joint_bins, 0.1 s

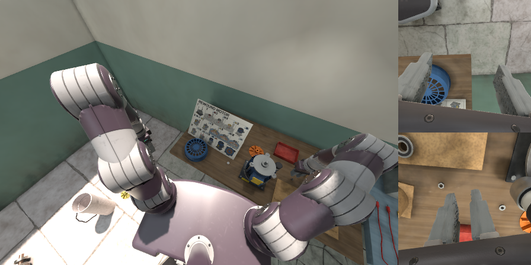R joints 38 43 31 79 0 25 -38, 396 -451 144, 1 -1 -100, -1 100 -1, 19. L joints 42 6 25 122 1 26 -71, 269 377 298, 1 0 -100, 47 88 0, 80. Torso joints 849. Base. Camera 11 19 914, 55 16 -82, 27 -96 0

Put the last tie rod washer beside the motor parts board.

122 109 133 146 127 124 122 51 128 128 128 128 128 128 128 217 128 128 128 128
